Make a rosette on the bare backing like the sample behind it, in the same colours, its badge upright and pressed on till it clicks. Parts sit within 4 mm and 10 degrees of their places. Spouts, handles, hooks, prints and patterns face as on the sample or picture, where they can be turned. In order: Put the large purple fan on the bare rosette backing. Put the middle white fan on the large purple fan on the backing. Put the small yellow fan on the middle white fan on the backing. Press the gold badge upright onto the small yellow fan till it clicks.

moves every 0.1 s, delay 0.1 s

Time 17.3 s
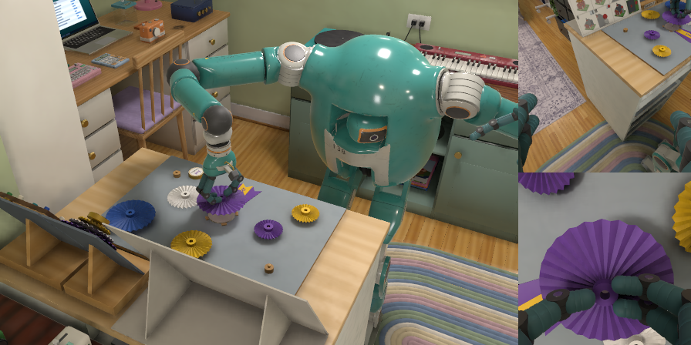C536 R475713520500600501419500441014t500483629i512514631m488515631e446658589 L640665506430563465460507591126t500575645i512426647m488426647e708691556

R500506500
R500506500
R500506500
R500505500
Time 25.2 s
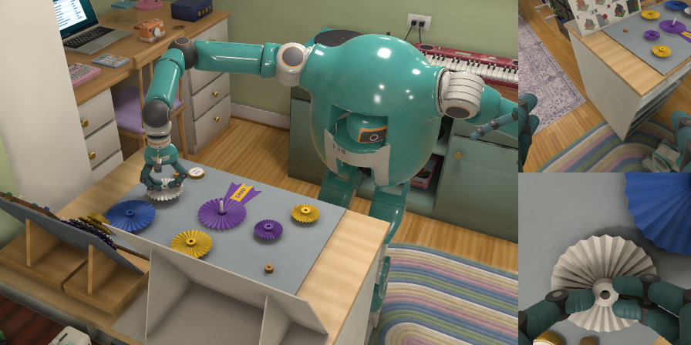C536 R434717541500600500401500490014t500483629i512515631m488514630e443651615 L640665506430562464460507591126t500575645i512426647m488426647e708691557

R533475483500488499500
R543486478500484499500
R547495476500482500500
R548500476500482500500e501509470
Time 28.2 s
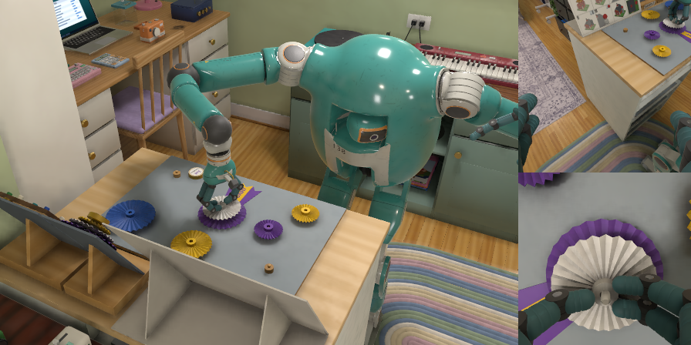C536 R475719520501600500419500442014t500483629i512515631m488514630e446661590 L640665506430562464460507591126t500575645i512426647m488426647e708691557

R500503500t500501500i500499500m500499500
Rt500499500i500501500m500501500
Rt500498500i500502500m500502500
Rt500496500i500504500m500504500
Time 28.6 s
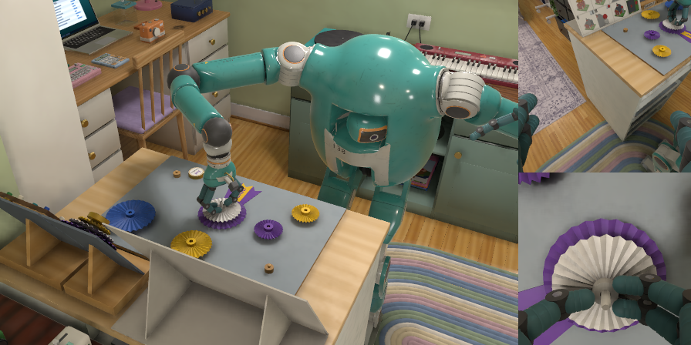C536 R475721520501600500419500442015t500482630i512515631m488514631e446661590 L640665506430562465460507591126t500575645i512426647m488426647e708691557

Rt500495500i500505500m500505500
Rt500495500i500506500m500507500
hold
hold
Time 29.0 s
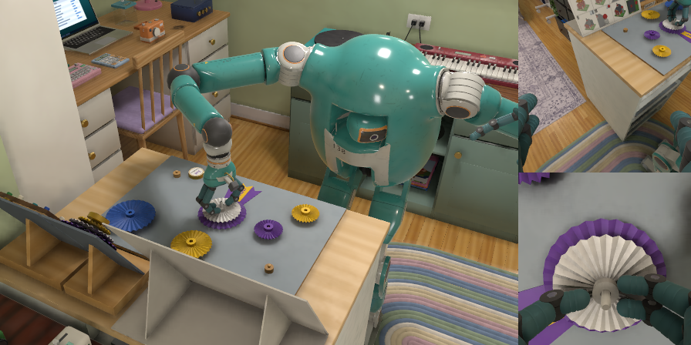C536 R475721520501600500419500442026t500477630i512521631m488520631e446661590 L640665506430563465460507591126t500575645i512426647m488426647e708691557

hold
hold
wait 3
R500491500
R502482500
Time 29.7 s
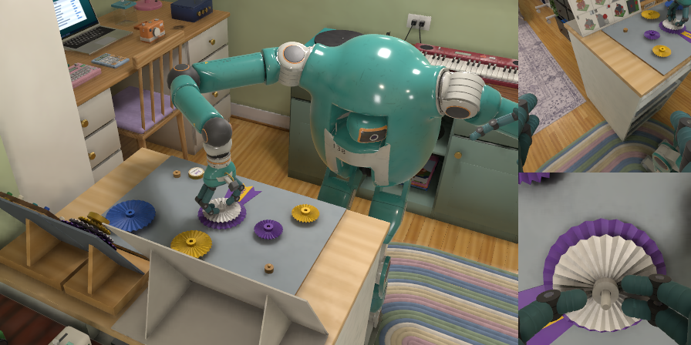C536 R475721520501600500419500442029t500476630i512523631m488522631e446661590 L640665506430562465460507591126t500575645i512426647m488426647e708691557

R512474499
R524473498
R537483498e506493480
R546494497
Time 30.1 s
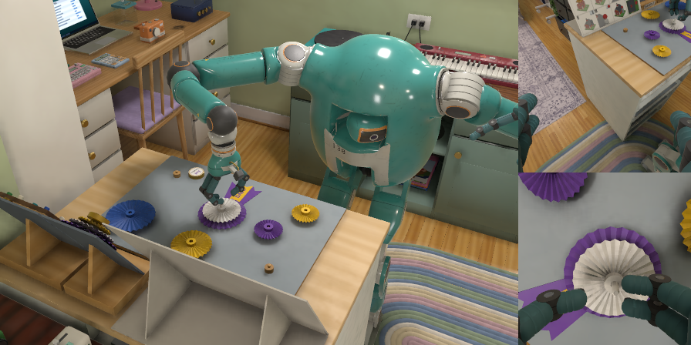C536 R480711520500600500419500442029t500476630i512523631m488522631e446658587 L640665506430562464460507591126t500575645i512426647m488426647e708691557

R550500497
R550501497
R550502497
R550501497
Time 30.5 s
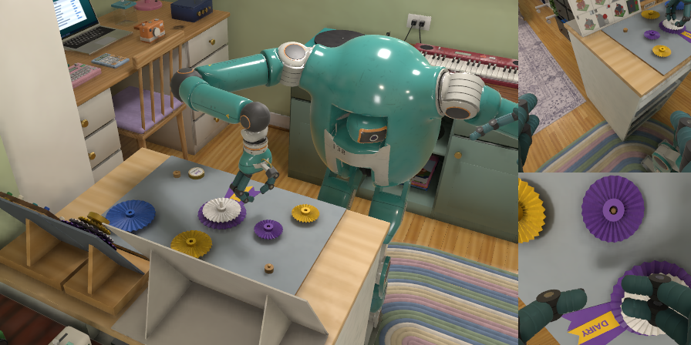C536 R500710519500600500419500441029t500476630i512523631m488522631e451659575 L640665506430563465460507591126t500575645i512426647m488426647e708691556

R549501497
R547503497
R541506498
R532510498
